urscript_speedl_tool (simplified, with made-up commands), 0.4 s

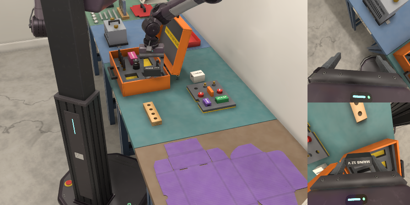R -34 893 1574, 0 100 0, -100 0 1, 77. L -474 847 1944, 14 94 31, 91 0 -42, 110. Base. Camera 1817, -2 57 82, 100 3 0

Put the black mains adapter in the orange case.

right: speedl(in_tool([-0.066, 0.187, 0.018, 0.00, 0.00, -0.61]), a=5)
right: rq_move(99)
left: speedl(in_tool([0.000, -0.002, 0.001, 0.00, 0.00, 0.00]), a=5)
left: rq_move(0)
set_base([0.000, 0.000, 0.000])
